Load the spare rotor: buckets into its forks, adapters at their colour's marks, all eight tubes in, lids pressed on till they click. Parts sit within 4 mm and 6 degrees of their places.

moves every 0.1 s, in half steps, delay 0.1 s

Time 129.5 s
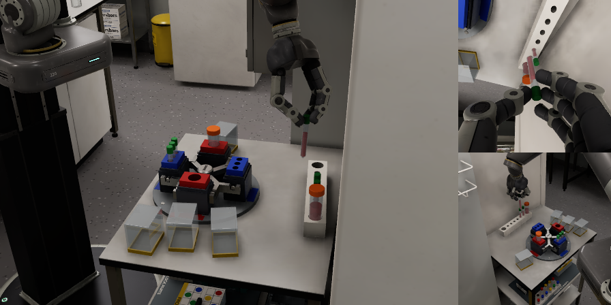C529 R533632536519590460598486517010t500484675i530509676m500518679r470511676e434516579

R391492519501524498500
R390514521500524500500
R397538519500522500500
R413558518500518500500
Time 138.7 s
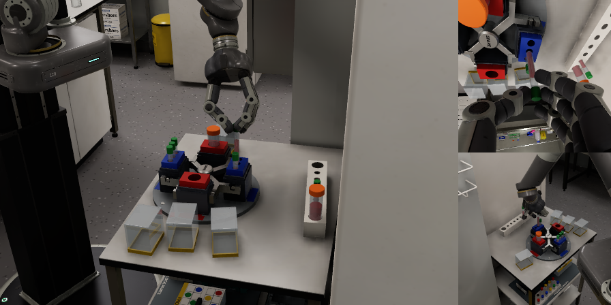C529 R499649547510582444598483493010t500484675i530508676m500517679r470511676e434513594

R500546500
R500544500t500506498m500488496
R500542500
R499532502
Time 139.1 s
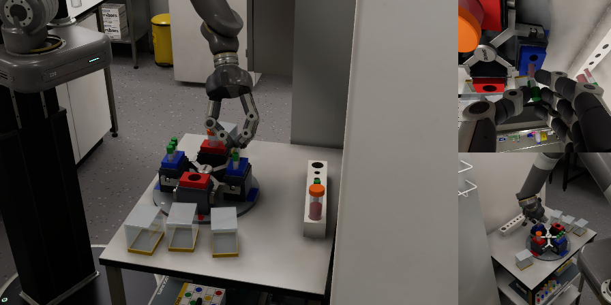C529 R499658547510582444598483493010t500484675i530508676m500517679r470511676e439518595

R499520502
R500508500
hold
hold
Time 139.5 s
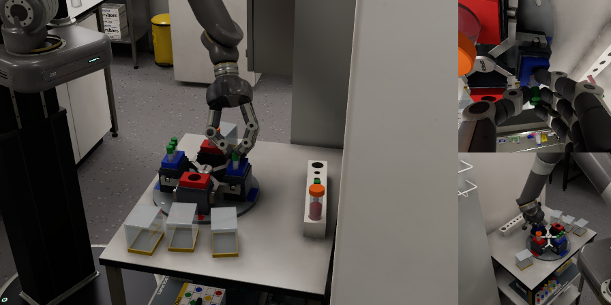C529 R499663548510582444598483493010t500483675i530508676m500517679r470511676e443521596

hold
Rt500504499m500494498
R500502500t500501500m500499500
Rt500498500i500502500m500501500r500502500
R500496500t500497500i500503500m500503500r500503500
